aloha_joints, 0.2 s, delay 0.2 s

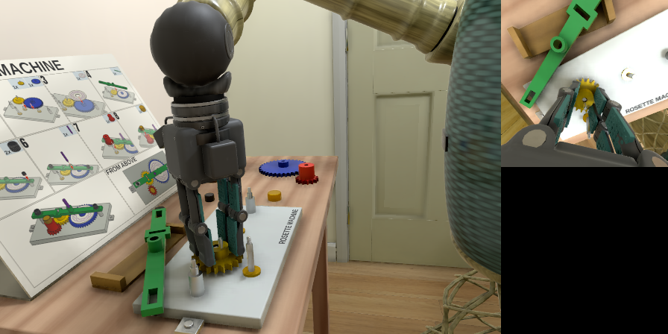R joints 118 -8 76 100 -65 -69 -42, 481 338 46, 0 0 -100, -62 -78 0, 27. Torso joints 439. Camera 272 726 268, 36 -89 -29, -93 -35 -8
[2.053, -0.138, 1.319, 1.751, -1.127, -1.200, -0.728, 0.24, 0.439]

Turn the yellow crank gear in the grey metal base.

[2.109, -0.154, 1.272, 1.752, -1.069, -1.140, -0.350, 0.20, 0.441]
